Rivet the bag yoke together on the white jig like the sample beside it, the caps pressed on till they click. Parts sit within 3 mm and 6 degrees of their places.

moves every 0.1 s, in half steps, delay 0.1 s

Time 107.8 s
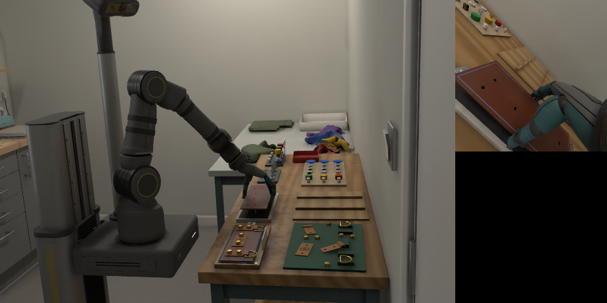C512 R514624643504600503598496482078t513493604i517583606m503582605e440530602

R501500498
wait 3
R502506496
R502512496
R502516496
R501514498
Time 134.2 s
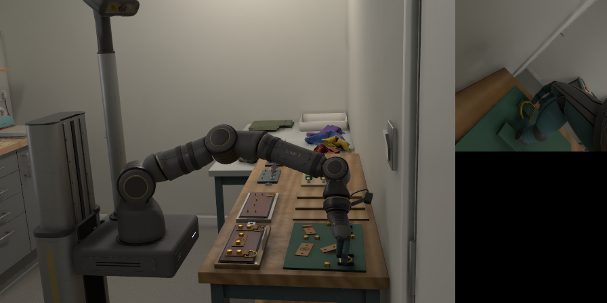C512 R557632531500600500480500402021t514516591i514561592m505538553e490571592

R497478503
R495462511
R484448535
R472444562
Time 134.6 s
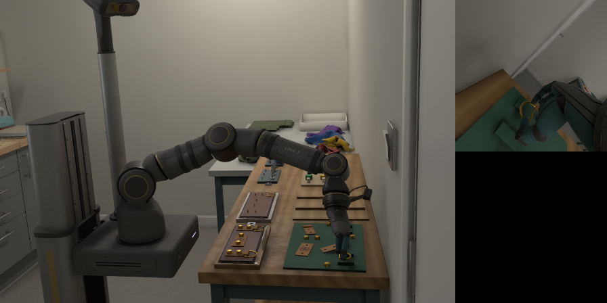C512 R556628532500600500480500402021t514516591i514561592m505538553e489568593

R458456593
R449472613
R445486622e443444593
R442496628
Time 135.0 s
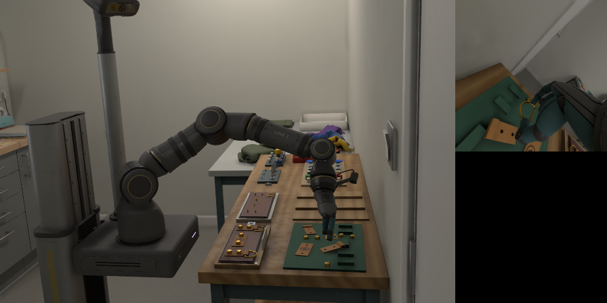C512 R549622548501600500480500402021t514516591i514561592m505538553e481557606

R442498628501498503500
R441500629
R442500628
R441500629
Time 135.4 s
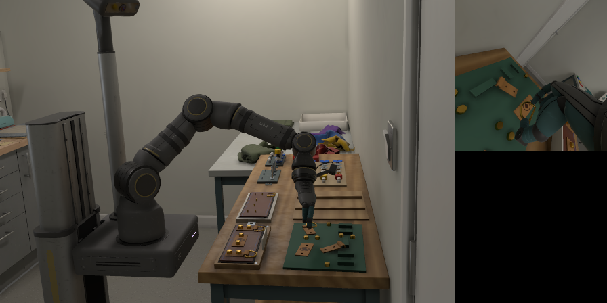C512 R540622569500600500481500402021t514516591i514561592m505538553e471550618

R442500628
R442500628
R442500628
R442500628
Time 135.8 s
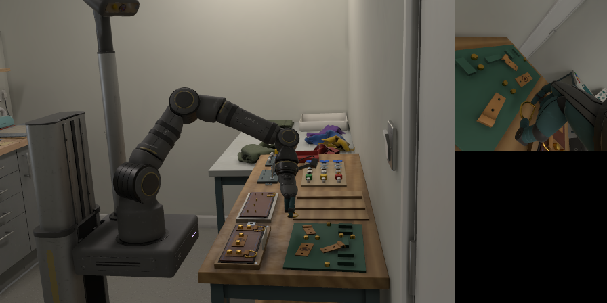C512 R531622589500600500481500402021t514516591i514561592m505538553e460546625

R444500628
R443504626
R449510617
R454520602
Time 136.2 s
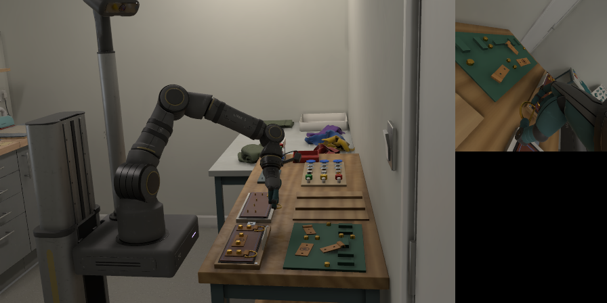C512 R522622609500600499481500402021t514516591i514561592m505538553e452545629

R466530575
R479534547
R490526522
hold
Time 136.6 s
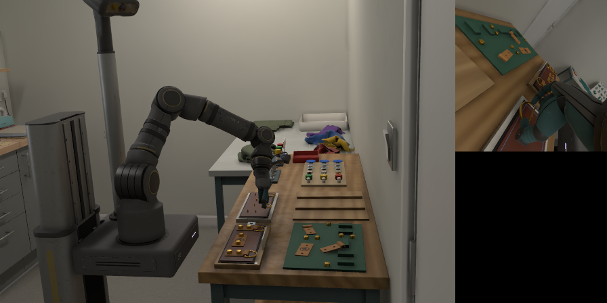C512 R517627620500600499481499402021t514516591i514561592m505538553e450546633

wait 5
R502498496
hold
hold
R501504498
R499510497
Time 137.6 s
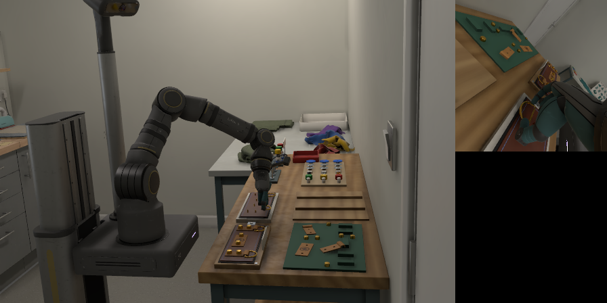C512 R517628620500600500481500402021t514516591i514561592m505538553e450547633

R499514497
R499516497
R501512498
R501510498
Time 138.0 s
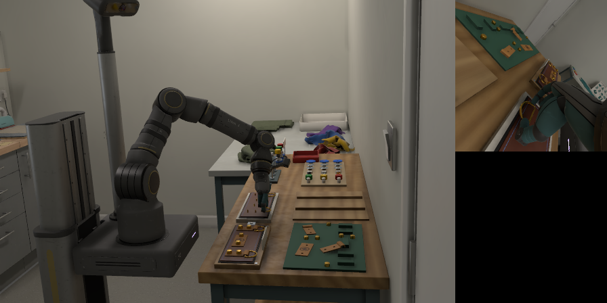C512 R517630620500600500481500402021t514516591i514561592m505538553e451548634

Rt499504499
Rt499503499i500495499
Rt500501500i500498500
Rt500499500i500501500
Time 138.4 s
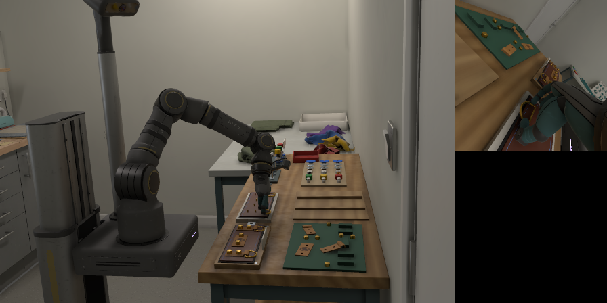C512 R517631620500600500481500402021t514516591i514561592m505538553e451548634

Rt500498500
Rt500497500i500502500
Rt500496500i500506500m500499502
Rt498497499i499506499m500500505
